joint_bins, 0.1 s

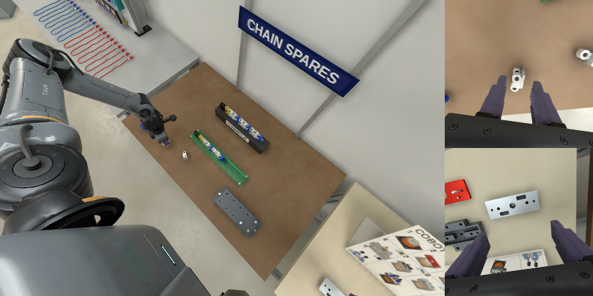R joints -59 123 1 107 -26 2 127, 340 -486 187, 0 0 -100, 0 100 0, 94. L joints 60 79 -121 95 -30 -10 -94, 242 521 64, 0 0 -100, -27 -96 0, 38. Torso joints 674. Base. Head 47 69. Camera 198 41 921, 25 27 -93, 73 -68 0

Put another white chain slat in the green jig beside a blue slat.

128 128 128 128 128 128 128 255 126 127 128 126 130 129 129 103 128 128 128 128 128 128
